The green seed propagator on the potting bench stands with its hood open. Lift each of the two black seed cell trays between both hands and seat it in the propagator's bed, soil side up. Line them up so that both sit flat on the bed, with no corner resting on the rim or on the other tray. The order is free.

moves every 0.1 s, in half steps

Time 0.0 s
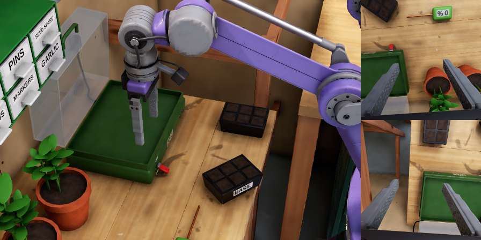C542 R509722579500600500471500404080e606677550 L478714477500600500471500404080e574681463

R500500500500500500460 L500500500500500500460
R506506499501494502460 L509506509501506502460
R513514499501484506460 L519516524502514505460
R523524497502474510460 L536526541502524510460
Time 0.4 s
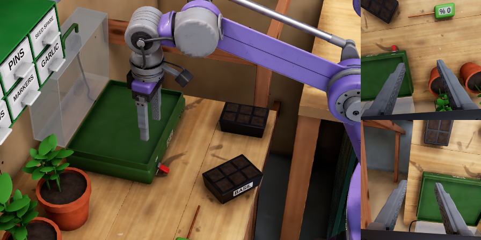C542 R511724579498600500477500403050e610676549 L480716480498600501466500406057e578678463

R531532495504466514460 L548536555504534514460
R537538495505460515472 L555542565503540516465
R539542494507454516500 L560548572502544519500
R540544496510452517500 L562550576502546519500
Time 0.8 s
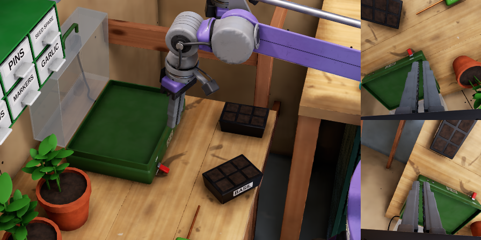C542 R519733577484599502511504401006e625671544 L493726496485599505437495422006e598671460

R541544495513452519500 L564550577500548520500
R539546494513454519500 L564550577499546522500
R539546494514454516500 L563550577499546522500
R539548494518454516500 L563550577496546521500
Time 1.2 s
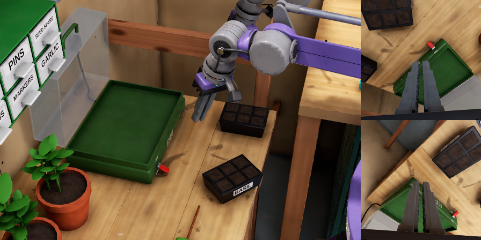C542 R528744576470595504544517412006e642669539 L507738513472595512416482449006e613669454

R537548495518454516500 L563550577493544523500
R535548495520454515500 L564552577493544523500
R535548495522454516500 L562552576491544524500
R533550496524456516500 L560556572489542525500
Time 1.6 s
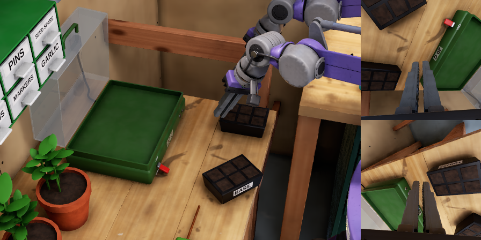C542 R536754575456590506567537436006e654671533 L521749529459590516409462481006e617670446

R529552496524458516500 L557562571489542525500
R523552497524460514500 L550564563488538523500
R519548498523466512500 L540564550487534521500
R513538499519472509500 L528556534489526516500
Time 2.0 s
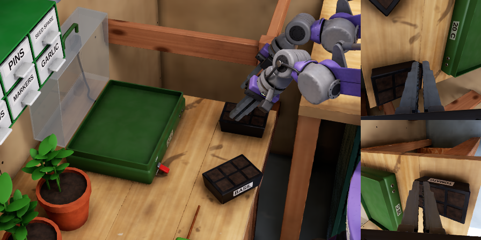C542 R540764574447584508576552461006e660672529 L530762541450584520415448507006e612670447

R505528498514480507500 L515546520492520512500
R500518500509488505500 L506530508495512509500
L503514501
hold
